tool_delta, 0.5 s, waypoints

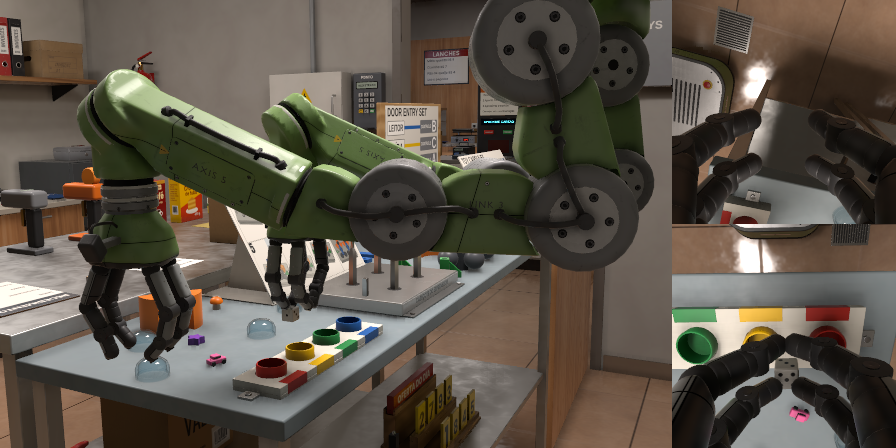R -57 264 1008, 1 100 0, -47 1 -88, 0, tips 18 -5 146, 18 8 146, -18 13 147, -18 -9 147. L -223 246 757, 1 100 1, -97 0 26, 32, tips 19 24 147, 18 -24 147, -18 -24 147, -18 25 147. Base. Camera 1241, 0 15 99, 100 2 0

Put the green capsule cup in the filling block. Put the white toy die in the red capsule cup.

R497552535499500500500t500503499i500496498m500492497r500507497 L571514499500501508501t500500500i500500500m500500500r500500500 B500500500
